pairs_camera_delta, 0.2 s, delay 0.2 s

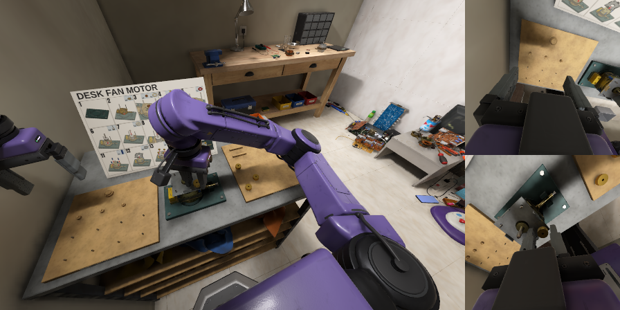R -101 75 433, 0 70 72, 99 12 -11, 31. L -415 58 359, 0 70 72, 92 -28 27, 94. Base. Head -23 46. Camera 476, 0 -70 -72

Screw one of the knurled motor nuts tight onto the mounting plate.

R: position x=+0 y=+0 z=+0 rotation rx=-0.1 ry=-0.8 rz=-1.0 grip=-31 | L: position x=+0 y=+0 z=+0 | base forward=+0 left=+0 turn_left=+0.0
